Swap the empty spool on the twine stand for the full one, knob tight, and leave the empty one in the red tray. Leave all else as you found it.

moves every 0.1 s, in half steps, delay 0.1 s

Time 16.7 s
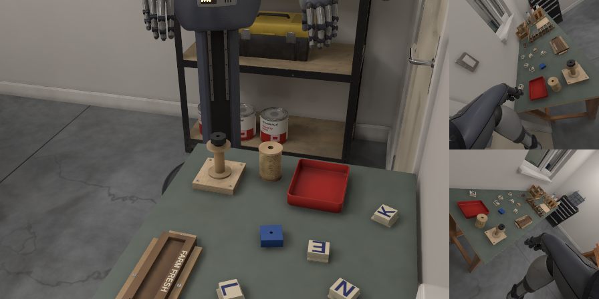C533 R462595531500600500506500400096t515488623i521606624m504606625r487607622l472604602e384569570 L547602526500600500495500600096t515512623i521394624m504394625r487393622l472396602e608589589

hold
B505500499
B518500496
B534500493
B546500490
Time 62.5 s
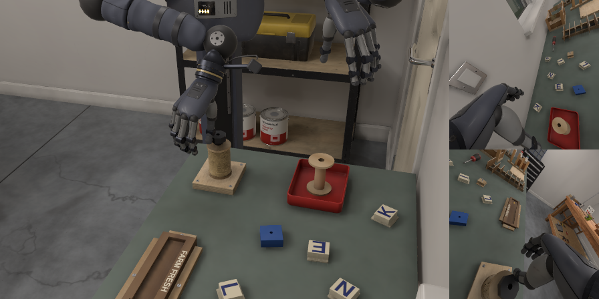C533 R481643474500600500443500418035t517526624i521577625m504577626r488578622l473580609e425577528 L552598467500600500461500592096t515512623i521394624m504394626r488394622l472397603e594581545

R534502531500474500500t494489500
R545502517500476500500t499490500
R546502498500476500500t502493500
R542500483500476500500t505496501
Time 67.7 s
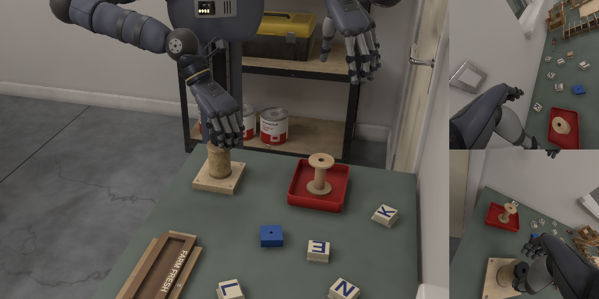C533 R495644481500600500571500429052t514510625i521577625m504577626r488578622l473580609e406580532 L552598467499600500461500592096t515512623i521394624m504394626r488394622l472397603e594581545

R528500481t500505500
R519500469t499507500
R505500465t497509499
R488500462t495509499
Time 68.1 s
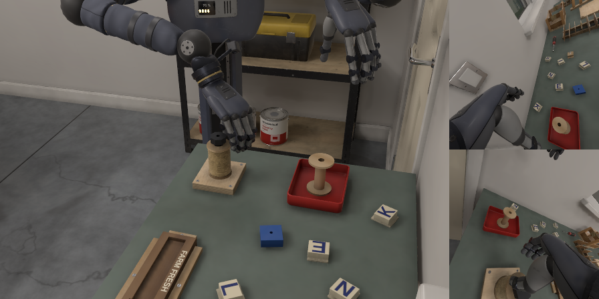C533 R501644477500600500571500429050t521512625i521577625m504577626r488578622l473580609e412581529 L553598468499600500461500592096t515512623i521394624m504394626r488394622l472397603e594581545

R466502461t492506499
R448504463t491500500
R440504487t492495500
R446502525t496494501
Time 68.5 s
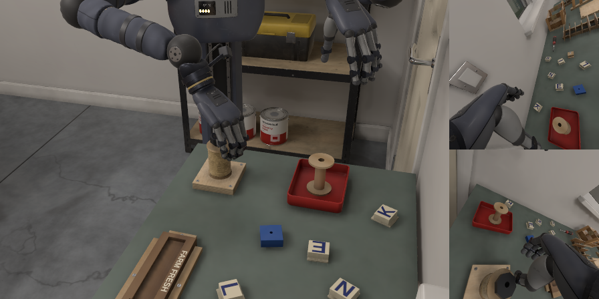C533 R494644469500600500570500429040t514522624i521577625m504577626r488578622l473580609e412582530 L553598467499600500461500592096t515512623i521394624m504394626r488394622l472397603e594581545

R467498550t501494501i500503500m500502500r500502500l500502500
R498500562t503495501
R514500549t503497500i500502500
R511500522
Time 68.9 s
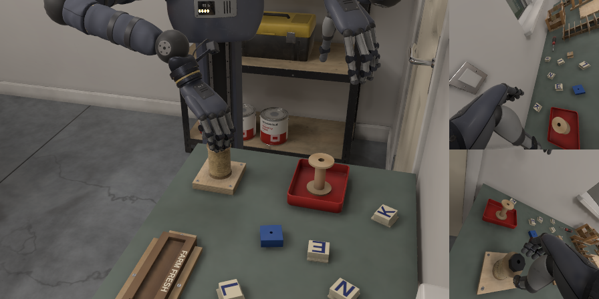C533 R490644480500600500571499429049t514515625i521579625m504579626r488580622l473582609e402581533 L552598467500600500461500592096t515512623i521394624m504394626r488394622l472397603e594581545

R502500504
hold
Rt500503500i500499500m500499500r500498500l500498500
Rt501508499i500496500m500498499
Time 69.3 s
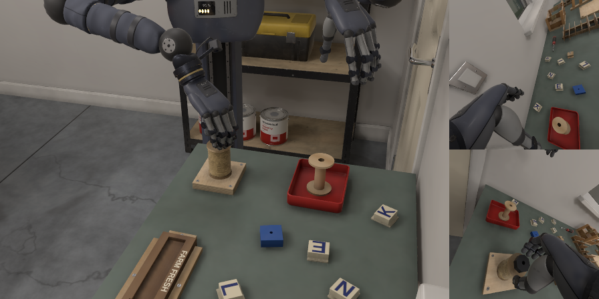C533 R490644482500600500571500429049t515514624i521579625m504579626r488580622l473582609e402580533 L552598467500600500461500592096t515512623i521394624m504394626r488394622l472397603e594581545

R500500500t500504500i500498500r500494500l500494500
Rt501511498i500494499m500496499r500494500l500494500
Rt500505500i500493500m500493500r500494500l500495500
Rt500509501i500489501m500489501r500492500l500490500
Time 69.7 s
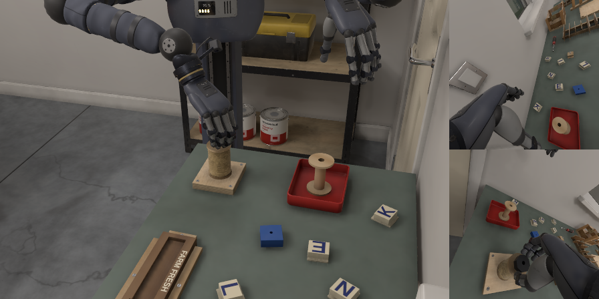C533 R491644482500600500571500429036t516523623i521574625m504575625r488573622l472575609e402580533 L552598467499600500461500592096t515512623i521394624m504394626r488394622l472397603e594581545

Rt499496501i500493501m500489501r500494500l500496500
Rt500505499i500498499m500502500r500499500
Rt501517495i500494497m500501498
Rt503529490i500489496m500499497
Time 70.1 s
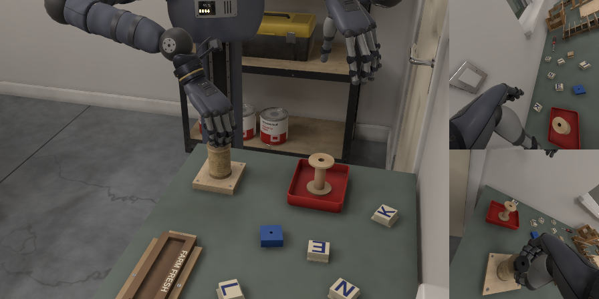C533 R491644481500600500571500429031t515523624i521570626m504570626r488568622l472570609e402580533 L553598467499600500461500592096t515512623i521394624m504394626r488394622l472397603e594581545

Rt502524492i499489497m500496498
Rt502524492i499486496m500494498
Rt502522492
Rt502526491i499483496m501491498r500496500l500497500
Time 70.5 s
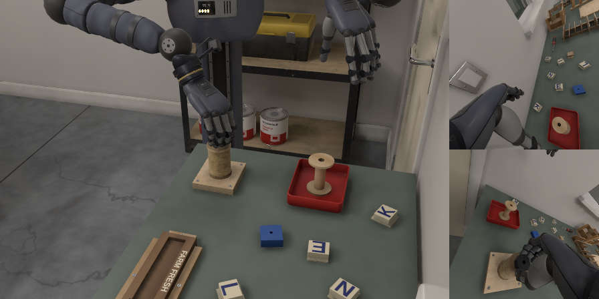C533 R490644482500600500571500429028t516527623i521571625m504571624r488569622l472570609e402581533 L552598467500600500461500592096t515512623i521394624m504394626r488394622l472397603e594581545

hold
R501498498500504500500
R501500498500522500500
R501500498500544500500
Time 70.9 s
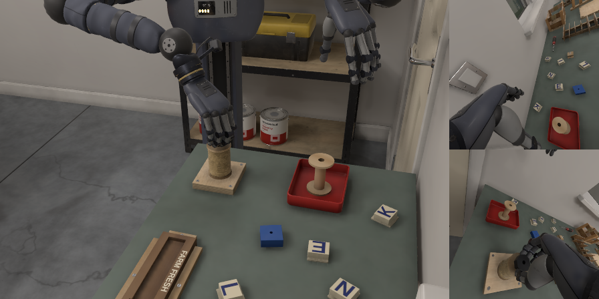C533 R490644482500600500568500427028t516527624i521571625m504570625r488565622l472568609e402580533 L552598467500600500461500592096t515512623i521394624m504394626r488394622l472397603e594581545

R501500498500562500500
R501500498500570500500t502524492i499485496m500493498
R500500497500574500500t502520494i499487497m500494499e545486488
R498500499500576500500t502523493i499486497
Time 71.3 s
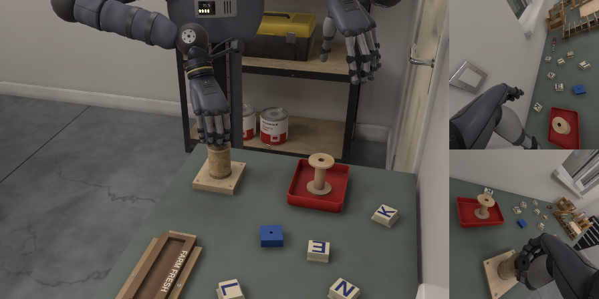C533 R491644482500600500529500404028t515527624i521571625m504570625r488565622l472568609e407579531 L553598467500600500461500592096t515512623i521394624m504394626r488394622l472397603e594581545

R498500499500576500500t502521494i499487497
R498500499502574501500t503523493i499485496m500493498
R498500499502574501500
R497500500500574500500
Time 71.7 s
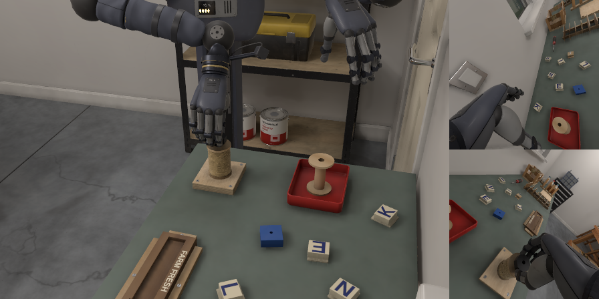C533 R491644482501600500473500404028t516527624i521571625m504570625r488565622l472568609e419578528 L553598467499600500461500592096t515512623i521394624m504394626r488394622l472397603e594581545

R497500500500576500500t503525492
R497500500502576501500t503527490i499483495m501492497
R496500502502574501500
R495500504502574501500t506527490
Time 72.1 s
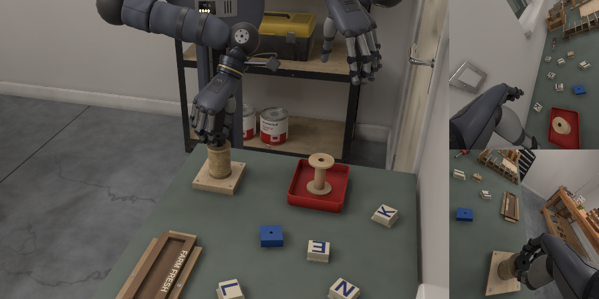C533 R491644481501600500426500433028t513527624i522570625m504571625r488565622l472568609e434580527 L553598467499600500461500592096t515512623i521394624m504394626r488394622l472397603e594581545

R495500504502576501500
R494500505500576500500t510527490
R496498502500576500500
R498500499500570500500t512527490m500495499
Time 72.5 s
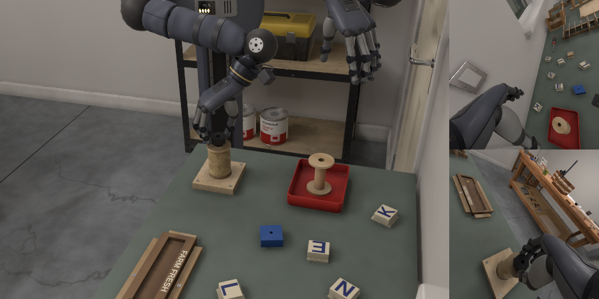C533 R491644482500600500402500482026t509528623i522570625m504568624r488565622l472568609e447584528 L553598467500600500461500592096t515512623i521394624m504394626r488394622l472397603e594581545

R498500499500544500500t515527490
R497498500500518500500
Rt519527490
hold
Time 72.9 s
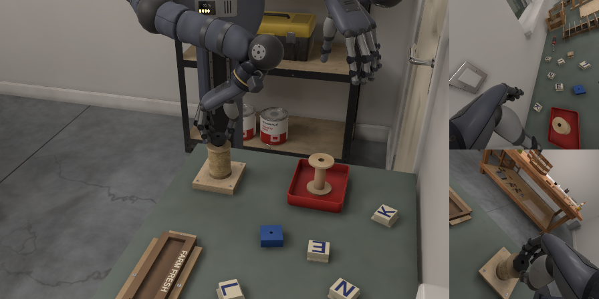C533 R491644482500600500400500508025t506528623i523569625m505569625r488565622l472568609e456587530 L553598467499600500461500592096t515512623i521394624m504394626r488394622l472397603e594581545

Rt515521494i498487497m500496499
Rt505507499i499496499m500499500
Rt500499500i500501500m500501500r500501500l500501500
Rt500498500i500502500m500502500r500503500l500503500
Rt501497500i500503500m500504500r500504500l500504500
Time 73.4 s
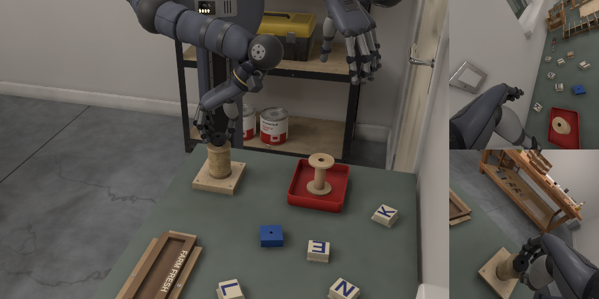C533 R491644482499600500400500508029t505526623i523571625m504570625r488566622l472568609e456587530 L552598467499600500461500592096t515512623i521394624m504394626r488394622l472397603e594581545

Rt501497500i500504500m500505500r500505500l500505500
Rt505492500i499504500r500508500l500507500
Rt508493501i498501500
Rt507497501i498500500
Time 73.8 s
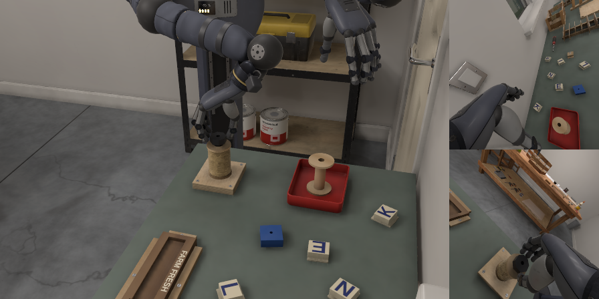C533 R490644482500600500400500509040t509520623i523575625m504575625r488574622l472575610e456587530 L552598467499600500461500592096t515512623i521394624m504394626r488394622l472397603e594581545

hold
R500498500500498500500t502497500i499505500m500505500r500504500l500505500
R500482500500492500500t501488500i500513500m500513500r500513500l500513499e492478497 Le498500499
R496462502500484500500t501480500i500520500m500518501r500516500l500517497
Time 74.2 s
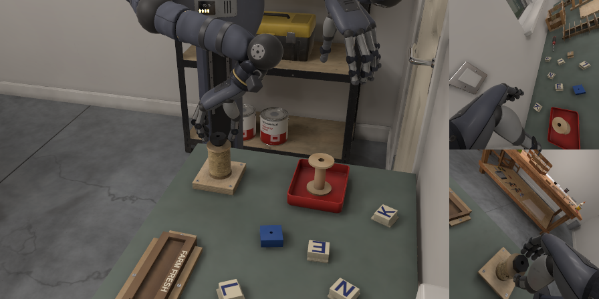C533 R491643482500600500400500508046t514516624i521578625m504578625r488578622l472581610e456587530 L553598467499600500461500592096t515512623i521394624m504394626r488394622l472397603e594581545

R480448508500476500500t501477500i500522500m500521501r500523500l500519494
R460444516501468498500t500482499i500515499m500518500l500514494
R439448521501464498500t500490498m500512499r500510499e398432492
R427456524500464500500t500496499i500503499r500505499l500503498e401408506
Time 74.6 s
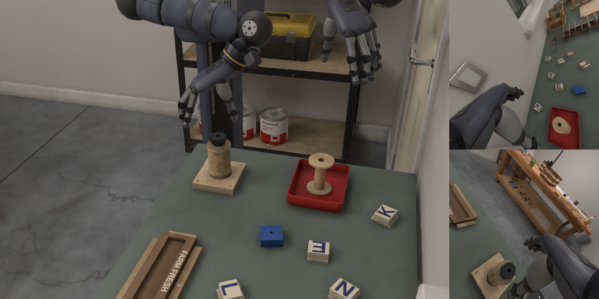C533 R485632484500600500401500487096t515490624i521602625m504603626r487603622l472603603e445578528 L553598467499600500461500592096t515512623i521394624m504394626r488394622l472397603e594581545

R428464525500468500500e412410517
R439470523502472501500e426436519
R456480518502478501500e444466514
R471488509502486501500
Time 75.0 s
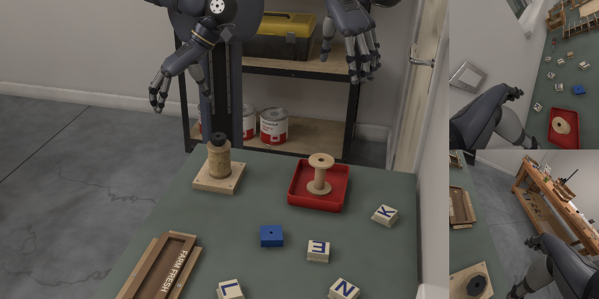C533 R470625489500600500406500465096t515488623i521605624m504606625r487607622l473602604e425561531 L552598468499600500461500592096t515512623i521394624m504394626r488394622l472397603e594581545

R487494505
hold
R502498501500500500500
hold
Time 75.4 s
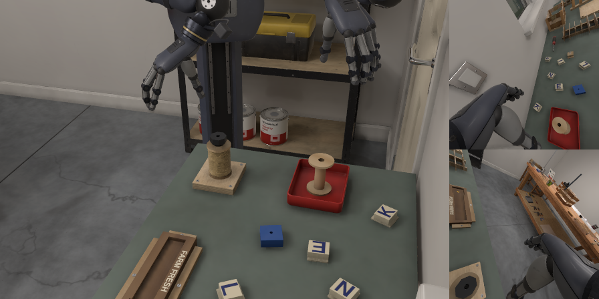C533 R468624490500600500408500461096t515488623i521606624m504606625r487607622l473602604e420559532 L552598467499600500461500592096t515512623i521394624m504394626r488394622l472397603e594581545

R500500500
hold
hold
hold
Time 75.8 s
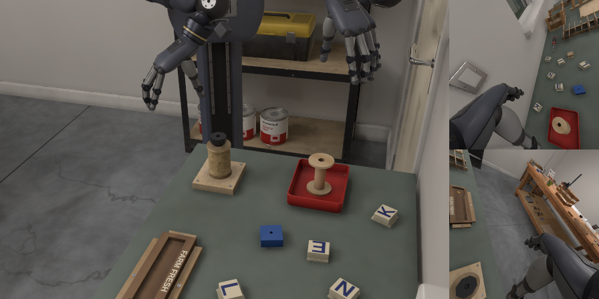C533 R468624490500600500408500461096t515488623i521606624m504606625r487607622l473602604e420559532 L552598467500600500461500592096t515512623i521394624m504394626r488394622l472397603e594581545

hold
hold
hold
hold
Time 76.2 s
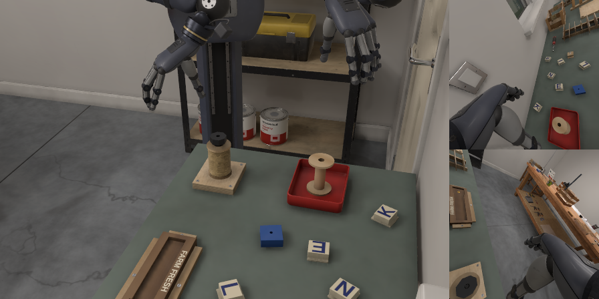C533 R468624490500600500408500461096t515488623i521606624m504606625r487607622l473602604e420559532 L552598467499600500461500592096t515512623i521394624m504394626r488394622l472397603e594581545

done
